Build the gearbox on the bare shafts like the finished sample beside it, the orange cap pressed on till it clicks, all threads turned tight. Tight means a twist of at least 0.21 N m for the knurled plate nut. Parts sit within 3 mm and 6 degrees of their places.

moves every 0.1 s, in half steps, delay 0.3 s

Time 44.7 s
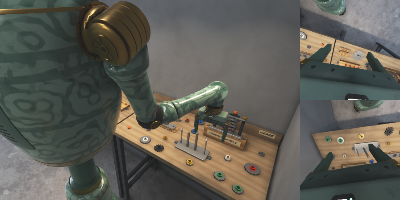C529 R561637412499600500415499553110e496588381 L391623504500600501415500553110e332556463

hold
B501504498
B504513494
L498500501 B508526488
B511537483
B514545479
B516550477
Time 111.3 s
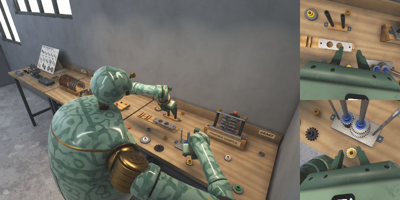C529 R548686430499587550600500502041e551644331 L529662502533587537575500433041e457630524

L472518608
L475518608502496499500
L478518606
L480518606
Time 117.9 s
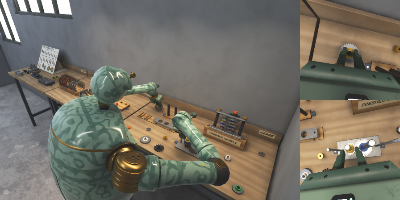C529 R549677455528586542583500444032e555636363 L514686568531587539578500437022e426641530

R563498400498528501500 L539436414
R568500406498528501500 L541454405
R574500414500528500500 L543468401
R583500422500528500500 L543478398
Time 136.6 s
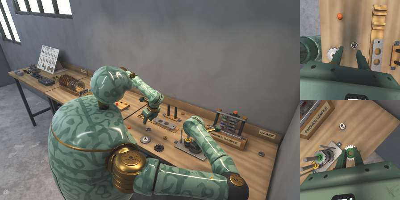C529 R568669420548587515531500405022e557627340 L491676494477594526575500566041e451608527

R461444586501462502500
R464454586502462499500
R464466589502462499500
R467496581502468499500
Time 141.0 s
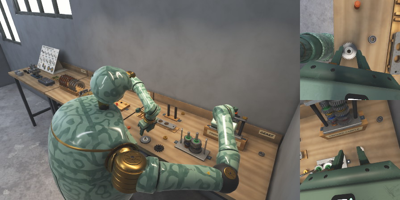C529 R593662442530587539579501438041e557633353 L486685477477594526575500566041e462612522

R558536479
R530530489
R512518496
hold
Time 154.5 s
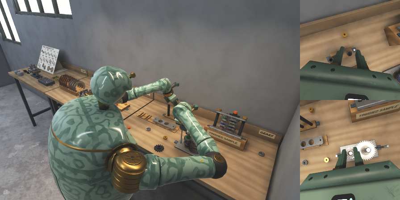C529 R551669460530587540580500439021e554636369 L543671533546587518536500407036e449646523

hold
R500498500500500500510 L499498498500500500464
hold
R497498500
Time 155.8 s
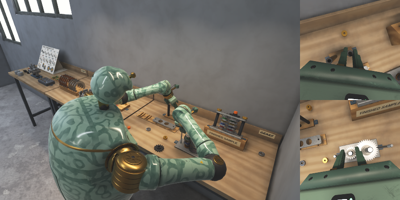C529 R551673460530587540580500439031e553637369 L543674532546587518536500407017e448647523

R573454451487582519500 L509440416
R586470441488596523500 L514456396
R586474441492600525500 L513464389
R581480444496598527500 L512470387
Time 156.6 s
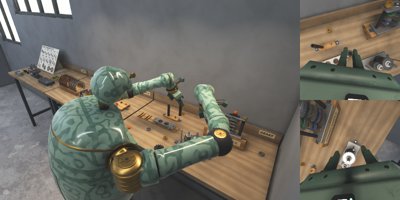C529 R574653444527596501499501400066e555610372 L546651505547586519536501407017e461635521

R571498460515586516500 L512472387
R551510471512564511500 L512474387
R532516482509540505500 L512474387
R514512491506518501500 L512474387
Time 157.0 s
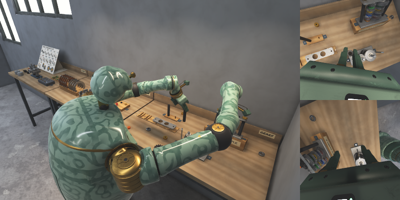C529 R593650433504600496428500430066e554605373 L549644478546587519536501407017e473628513

L512476387
L511480390e546470427
L510488402
L508502427
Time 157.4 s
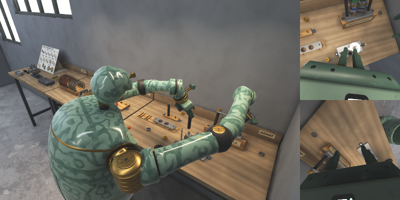C529 R599652429500600501413500451066e554607373 L552639454546587519536501407017e484618501

R500498500 L503510453
L499510480
hold
hold
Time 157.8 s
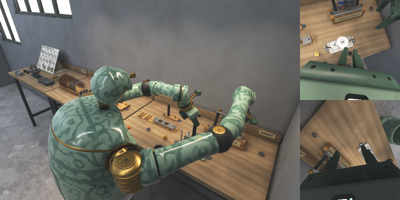C529 R599652429500600500413500451066e554607373 L554638437546587519536501407017e493612486

hold
hold
hold
hold
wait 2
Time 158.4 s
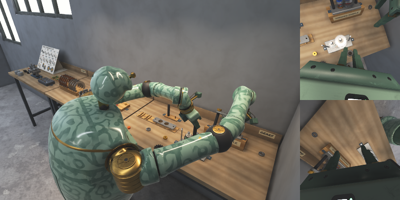C529 R599652429500600500413500451066e554607373 L554639435546587518536500407017e493613485

L512500506
L529500513
L549498519
L565498527
L571502527
L567506528
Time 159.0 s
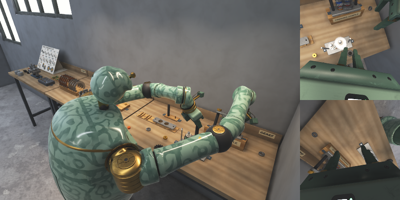C529 R599652429500600500413500451066e554607373 L557640436546587518536500407017e494614484

L544514519
L519522508
L504516502500500497500
hold
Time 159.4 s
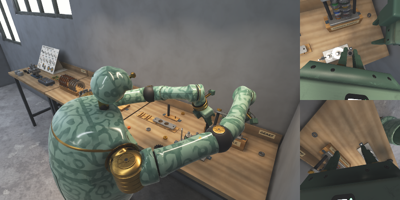C529 R599652429500600500413500451066e554607373 L572641442545587518536500407017e496617478

hold
hold
L499510498
L499526498
L499542498
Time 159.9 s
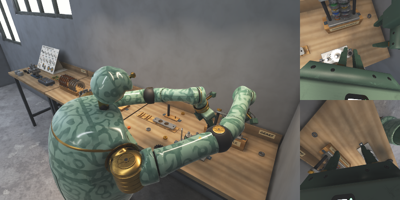C529 R599652429500600500413500451066e554607373 L573643443547587518536500407017e496620478

L498554501
L497568500
L499580498
L499582498
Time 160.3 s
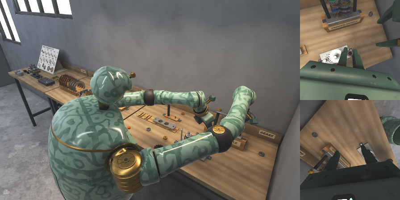C529 R599652429500600500413500451066e554607373 L574650442546587518536500407017e496623478

L497578500
L497560500
L499540498500500500510
L499518498500500500507
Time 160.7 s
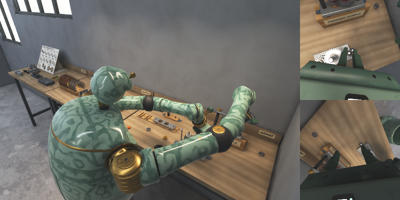C529 R599652429500600500413500451066e554607373 L574667443546587518536500407017e494632479

hold
hold
hold
hold
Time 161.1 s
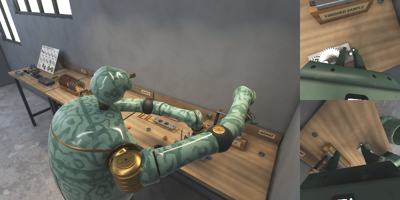C529 R599652429500600500413500451066e554607373 L574674442547587518536500407024e493638479

L499480498
L499458498
L500428500
L498412507
L483422537500494500500
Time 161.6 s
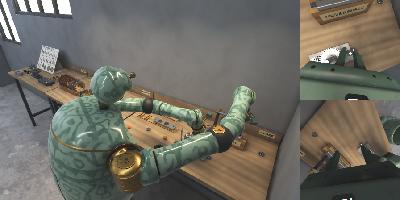C529 R599652429500600500413500451066e554607373 L574672442547587518536500407024e493637479

L467448573500488500512
L457474597500486500500
L455490603500486500500e459508577
L454500605501484502500
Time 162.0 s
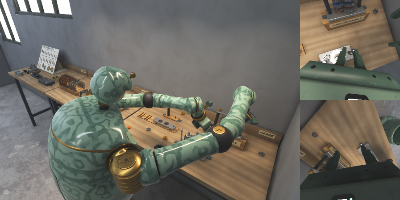C529 R599652429500600501413500451066e554607373 L571656447546586519539500408024e494629481

L452504606500482503500
L452506606498484501500
L452508606500484500500
L452506606501484502500
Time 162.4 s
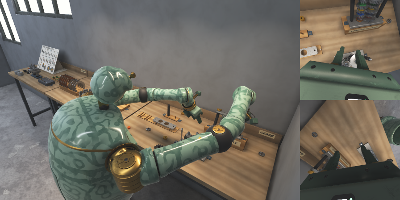C529 R599652429500600500413500451066e554607373 L562654469544586524548500413036e486629498

L452504606501482502500
L454506605500484500500
L454506605500484500500
L454506605501484502500e441510535
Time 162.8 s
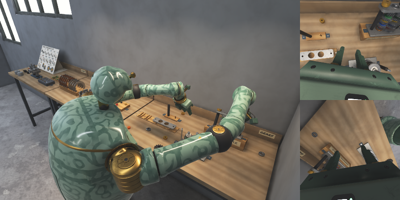C529 R599652430500600500413500451066e554607373 L554655489541586528557500418036e474630512

L452504603501484502500e443510531
L454508602501484502500
L454510602500484500500
L454514599500484500500
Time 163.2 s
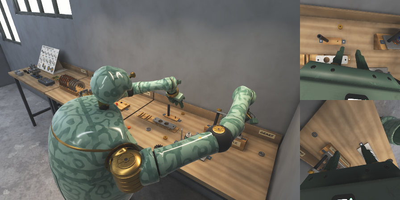C529 R599652429500600500413500451066e554607373 L543657514537587534567500426036e461632521

L459516590500486500500
L471520562500490500500
L483522537
L493516513503498500500
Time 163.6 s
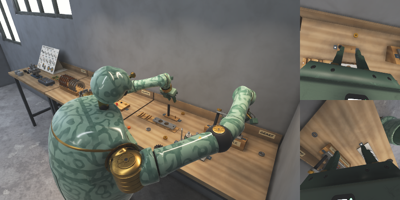C529 R599652429500600500413500451066e554607373 L534659536533587537575500434036e449633527

hold
hold
L499498498
L499502498
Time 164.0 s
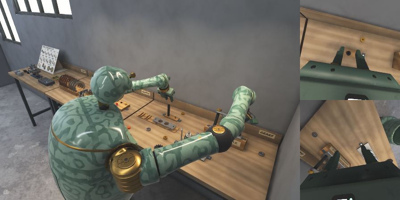C529 R599652429500600500413500451066e554607373 L531663543531587539578500437036e444635528

L499516498
L497532497
L497544497
L499548498
L499540498
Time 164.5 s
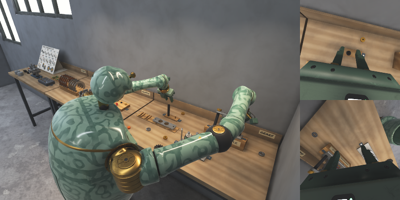C529 R599652429500600500413500451066e554607373 L531664543531587539578500437036e444636528

L499526498
L499510498
hold
L499500498
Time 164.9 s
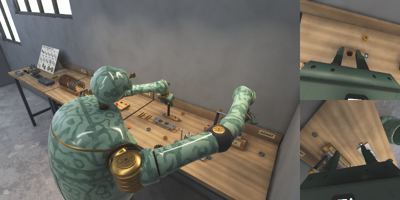C529 R599652429500600500413500451066e554607373 L531674542531587539578500437036e443640527

L499500498500500500464
hold
hold
hold
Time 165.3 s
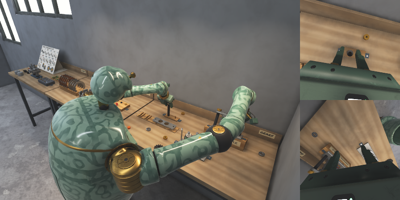C529 R599652429500600500413500451066e554607373 L531676542531586539578500437036e442640527

L500494500
L500478500
L500458497
L502440483
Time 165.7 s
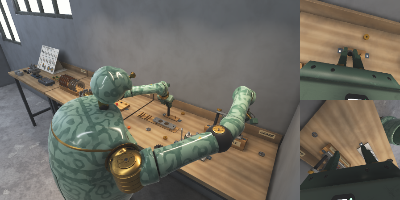C529 R599652429500600500413500451066e554607373 L531676542531586539578500437017e442640527

L506430459
L513436430
L517450406
L518458392
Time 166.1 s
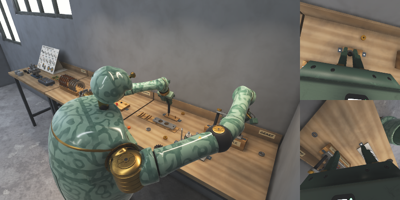C529 R599652430500600500413500451066e554607373 L531666540531586539578500437017e444637528

L517460391
L518462392
L520464391
L519464390
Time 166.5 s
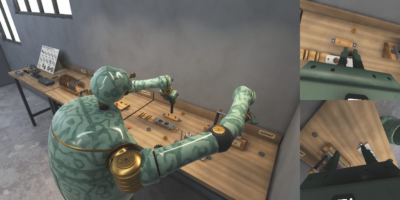C529 R599652429500600500413500451066e554607373 L535656520532586540578500437017e452631526

L517464391
L517464391
L518466392
L518472395
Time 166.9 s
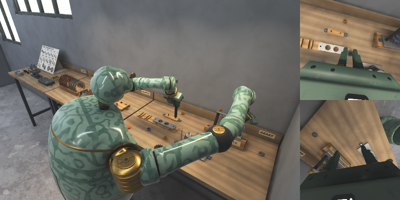C529 R599652429500600500413500451066e554607373 L538648497531586540578500437017e465622520

L516480402e550466444
L510496427
L506508457
L503508482
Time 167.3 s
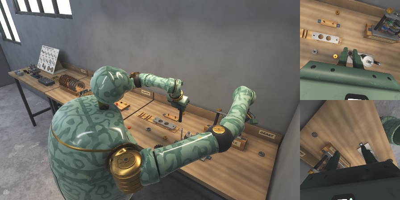C529 R599652429500600500413500451066e554607373 L542642475531586540578501437017e477609509

hold
L499500498
hold
L499500498
